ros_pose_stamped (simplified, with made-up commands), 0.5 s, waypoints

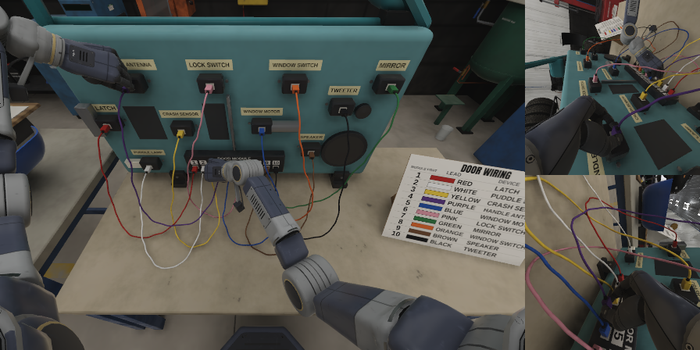R 632 155 132, 70 0 -71, 0 100 -1, 2, tips 22 37 123, 16 62 126, 7 45 62, -10 43 56, -22 42 51. L 655 364 447, 66 2 -75, 2 100 5, 4, tips 17 -34 124, 16 -59 125, 7 -45 63, -10 -43 56, -22 -42 51. Base. Head 0 48. Camera 112 3 710, 67 0 -74, 0 -100 0
right_pose: {position: {x: 0.6323, y: 0.1551, z: 0.1319}, orientation: {x: -0.003, y: 0.925, z: -0.003, w: 0.380}}
right_gripper: {position: 0.0019}
right_thumb: {thumb_x: 0.0224, thumb_y: 0.0367, thumb_z: 0.1228}
right_index: {index_x: 0.0161, index_y: 0.0621, index_z: 0.1257}
right_middle: {middle_x: 0.0065, middle_y: 0.0451, middle_z: 0.0624}
right_ring: {ring_x: -0.0103, ring_y: 0.0427, ring_z: 0.0558}
right_little: {little_x: -0.0219, little_y: 0.0418, little_z: 0.0508}
left_pose: {position: {x: 0.6547, y: 0.3639, z: 0.4472}, orientation: {x: 0.016, y: 0.936, z: 0.018, w: 0.352}}
left_gripper: {position: 0.0036}
left_thumb: {thumb_x: 0.0167, thumb_y: -0.0338, thumb_z: 0.1240}
left_index: {index_x: 0.0157, index_y: -0.0592, index_z: 0.1253}
left_middle: {middle_x: 0.0067, middle_y: -0.0454, middle_z: 0.0627}
left_ring: {ring_x: -0.0098, ring_y: -0.0428, ring_z: 0.0558}
left_little: {little_x: -0.0216, little_y: -0.0418, little_z: 0.0505}
base: {forward: 0.0000, left: 0.0000, turn_left: 0.000}
head: {pan: 0.001, tilt: 0.838}

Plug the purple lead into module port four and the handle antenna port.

right_pose: {position: {x: 0.6413, y: 0.1533, z: 0.1347}, orientation: {x: -0.111, y: 0.938, z: -0.010, w: 0.328}}
right_gripper: {position: 0.0000}
right_thumb: {thumb_x: 0.0216, thumb_y: 0.0518, thumb_z: 0.1174}
right_index: {index_x: 0.0182, index_y: 0.0457, index_z: 0.1202}
right_ring: {ring_x: -0.0106, ring_y: 0.0422, ring_z: 0.0562}
right_little: {little_x: -0.0212, little_y: 0.0410, little_z: 0.0517}
left_pose: {position: {x: 0.6560, y: 0.3637, z: 0.4473}, orientation: {x: 0.015, y: 0.935, z: 0.018, w: 0.353}}
left_gripper: {position: 0.0000}
left_thumb: {thumb_x: 0.0200, thumb_y: -0.0631, thumb_z: 0.1116}
left_index: {index_x: 0.0215, index_y: -0.0309, index_z: 0.1120}
left_middle: {middle_x: 0.0067, middle_y: -0.0455, middle_z: 0.0628}
left_ring: {ring_x: -0.0100, ring_y: -0.0429, ring_z: 0.0566}
left_little: {little_x: -0.0212, little_y: -0.0418, little_z: 0.0503}
base: {forward: 0.0001, left: 0.0000, turn_left: 0.000}
head: {pan: 0.004, tilt: 0.837}
